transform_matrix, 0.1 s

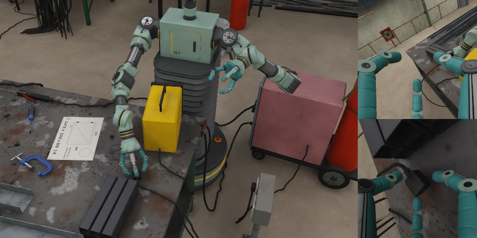R 767 -28 793, 50 39 -78, -70 -34 -62, 58, tips 0 -36 147, 32 18 146, -32 19 147. L 493 252 1132, 91 -40 -7, -39 -91 10, 62, tips 0 39 147, 34 -19 147, -33 -19 147. Camera 1711 428 2003, -72 -20 -66, -28 96 1
right matrix: 0.509 -0.703 0.498 0.767 -0.855 -0.345 0.387 -0.028 -0.100 -0.622 -0.776 0.793; gripper: 0.058; thumb: 0.000 -0.036 0.147; index: 0.032 0.018 0.146; middle: -0.032 0.019 0.147
left matrix: 0.108 -0.395 0.912 0.493 0.066 -0.913 -0.403 0.252 0.992 0.104 -0.072 1.132; gripper: 0.062; thumb: 0.000 0.039 0.147; index: 0.034 -0.019 0.147; middle: -0.033 -0.019 0.147

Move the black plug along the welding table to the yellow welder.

right matrix: 0.508 -0.701 0.500 0.772 -0.856 -0.345 0.385 -0.024 -0.097 -0.623 -0.776 0.785; gripper: 0.054; thumb: 0.000 -0.035 0.147; index: 0.031 0.018 0.146; middle: -0.031 0.018 0.147
left matrix: 0.107 -0.395 0.912 0.492 0.065 -0.913 -0.403 0.251 0.992 0.103 -0.071 1.132; index: 0.034 -0.020 0.147; middle: -0.033 -0.020 0.147
